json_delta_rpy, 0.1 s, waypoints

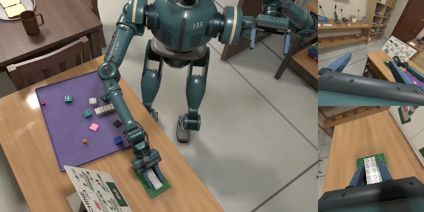R 711 -32 29, 55 47 -69, 65 -76 -1, 41. L 328 312 465, 93 -5 -36, -4 -100 2, 110. Base. Camera 1192 -32 1264, -57 -2 -82, -12 99 6

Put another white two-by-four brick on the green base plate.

{"right": {"position": {"x": -0.4, "y": 0.8, "z": 2.4}, "rotation": {"roll": 0.0, "pitch": 0.1, "yaw": 0.1}}, "left": {"position": {"x": -0.7, "y": 0.5, "z": -0.5}}, "base": {"forward": -0.3, "left": 0.0, "turn_left": 0.0}}
